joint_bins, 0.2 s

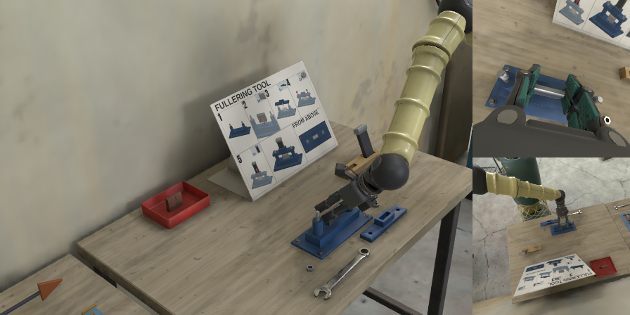R joints 131 8 59 118 -103 -72 -56, 672 100 75, 66 -18 -73, -26 -97 0, 49. Torso joints 455. Base. Camera 223 1330 988, 44 -74 -50, -87 -48 -5

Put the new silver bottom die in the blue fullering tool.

127 127 127 128 127 129 130 79 128 128 128 128
